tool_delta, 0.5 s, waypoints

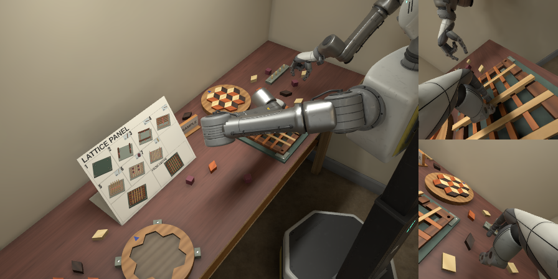R 410 1042 1440, -4 100 3, -79 -5 61, 25, tips 14 22 134, 17 79 135, 7 47 80, -11 43 71. L 281 1121 1207, 4 100 4, -61 6 -79, 0, tips 17 -39 133, 18 -60 135, 7 -48 68, -11 -47 60. Base. Camera 1966, -1 71 70, 100 2 0

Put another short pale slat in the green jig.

R500500500500500500500t500500500m500500499r500500500 L499501511500500500500t502461479i510545469m500500500r500501500 B500500500
